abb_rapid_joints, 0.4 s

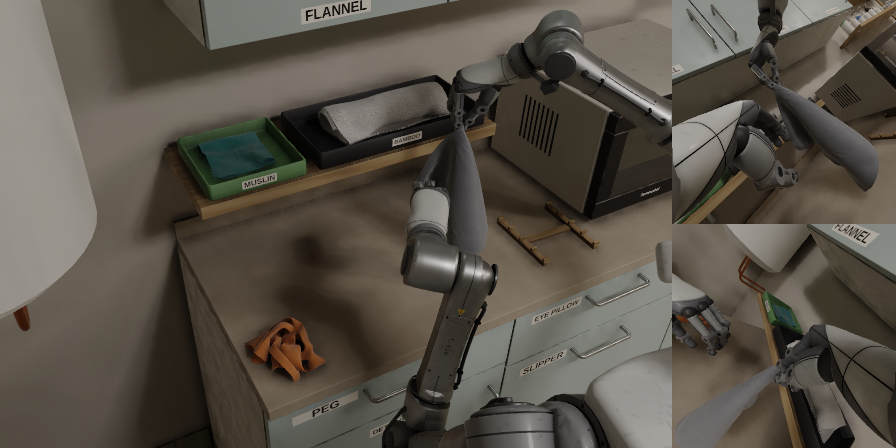R joints 93 33 -47 78 88 -71 -6, 742 48 353, 19 11 -98, 36 92 17, 0, tips 19 52 134, 27 59 137, 7 51 136, -12 51 132. L joints 32 8 -9 137 7 -83 7, 631 145 227, 68 -16 -72, -66 29 -69, 45, tips 14 -20 134, 25 -81 135, 7 -81 135, -11 -82 132. Torso joints 663. Base. Camera -330 543 996, 78 -18 -61, -23 -97 -1
T_ROB_R: MoveAbsJ [93.0,33.4,-46.8,77.8,87.5,-70.8,-5.8], vmax, fine, tool0;
T_ROB_R: g_MoveTo 0.0;
T_ROB_R: Set_thumb [18.7,51.7,134.1];
T_ROB_R: Set_index [26.7,58.7,137.0];
T_ROB_R: Set_middle [6.7,51.4,135.6];
T_ROB_R: Set_ring [-11.6,51.5,131.7];
T_ROB_L: MoveAbsJ [32.1,7.7,-9.2,136.6,6.6,-83.5,7.1], vmax, fine, tool0;
T_ROB_L: g_MoveTo 44.6;
T_ROB_L: Set_thumb [13.6,-20.4,134.1];
T_ROB_L: Set_index [24.7,-81.2,135.2];
T_ROB_L: Set_middle [6.5,-81.4,135.4];
T_ROB_L: Set_ring [-11.3,-81.9,131.8];
Set_torso [663.1];
Set_base [0.0,0.0,0.0];

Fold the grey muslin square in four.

T_ROB_R: MoveAbsJ [93.0,33.4,-46.8,77.7,87.6,-70.8,-6.0], vmax, fine, tool0;
T_ROB_R: Set_thumb [23.4,89.8,111.6];
T_ROB_R: Set_index [18.7,31.7,124.2];
T_ROB_R: Set_middle [4.7,39.1,128.2];
T_ROB_R: Set_ring [-11.6,51.6,131.8];
T_ROB_L: MoveAbsJ [30.7,15.7,-8.4,142.0,15.2,-85.2,9.2], vmax, fine, tool0;
T_ROB_L: g_MoveTo 44.5;
T_ROB_L: Set_thumb [13.5,-20.6,134.1];
T_ROB_L: Set_index [24.4,-81.5,135.3];
T_ROB_L: Set_middle [6.5,-81.3,135.5];
T_ROB_L: Set_ring [-11.3,-82.0,131.8];
Set_base [-0.2,0.0,0.0];
